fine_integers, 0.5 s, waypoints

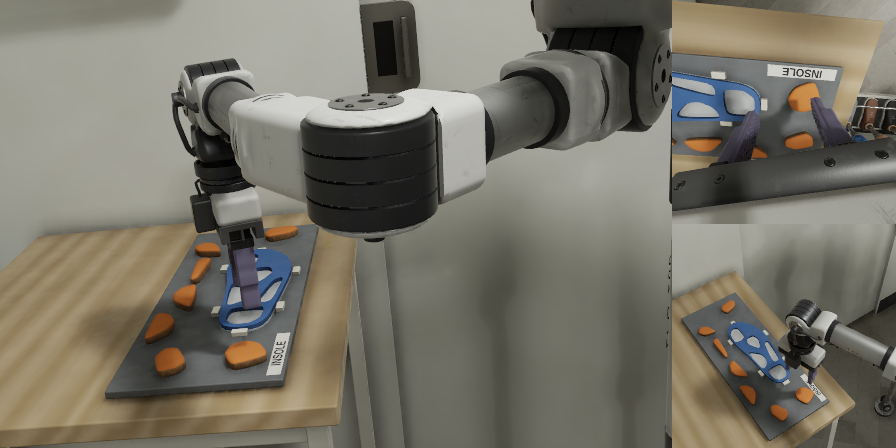R 601 171 89, 0 0 -100, -75 66 0, 61. Base. Camera -34 846 471, 56 -76 -33, -82 -56 -11
60103,17108,8908,-12865,28626,-46,6084,0,0,0

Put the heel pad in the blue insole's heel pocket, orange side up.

59107,20167,4294,-14549,27781,11,6084,-11,-2,0
